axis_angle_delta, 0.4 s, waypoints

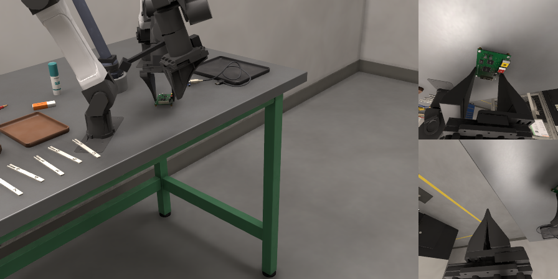R 260 -290 951, 28 5 -96, -51 85 -10, 0. L 185 -99 866, 1 -35 -94, 100 4 -1, 49. Camera 459 -1337 1375, -11 88 -46, 99 10 -4

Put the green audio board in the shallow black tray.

right position: 0.0 0.0 0.0
left position: 0.0 0.2 0.8; rotation: 0.94 0.31 0.11 1.0; gripper: 3.9
